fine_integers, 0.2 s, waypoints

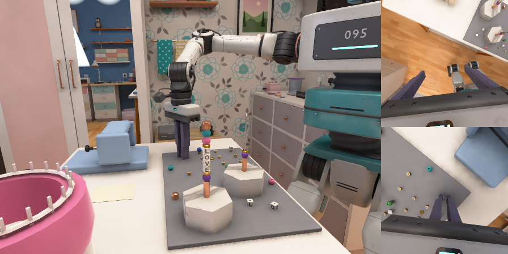R 444 -346 801, 0 0 -100, -3 -100 0, 15. L 355 234 1065, 0 0 -100, 0 -100 0, 128. Base. Camera 868 231 1078, -60 -76 -25, -78 63 -2
44434,-34600,80106,-31396,469,29,1463,35470,23390,106536,31412,-5,15,12800,0,0,0

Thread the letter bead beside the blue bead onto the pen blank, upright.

44441,-34633,80147,-31390,470,19,859,35426,23344,106502,31412,-10,11,12800,5,-1,3
